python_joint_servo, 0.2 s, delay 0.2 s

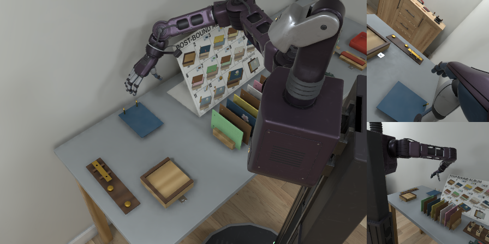R joints 83 60 -104 77 -52 48 119, 521 -276 984, -4 4 -100, 51 86 2, 81, tips 13 -17 98, 18 100 96, 3 104 94, -11 107 91, -25 101 75. Torso joints 769. Base. Camera 112 570 1895, 20 -61 -77, -95 -31 0
arm.servo_j([1.444, 1.048, -1.810, 1.343, -0.909, 0.833, 2.072])
arm.gripper.move(0.081)
arm.move_thumb(0.013, -0.017, 0.098)
arm.move_index(0.018, 0.100, 0.096)
arm.move_middle(0.003, 0.104, 0.094)
arm.move_ring(-0.011, 0.107, 0.091)
arm.move_little(-0.025, 0.101, 0.075)
torso.move(0.769)
base.move(0.000, 0.000, 0.000)

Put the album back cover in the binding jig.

arm.servo_j([1.226, 0.897, -1.773, 1.179, -0.848, 0.698, 1.932])
arm.move_thumb(0.013, -0.028, 0.092)
arm.move_index(0.018, 0.106, 0.093)
arm.move_middle(0.003, 0.106, 0.094)
arm.move_little(-0.025, 0.103, 0.073)
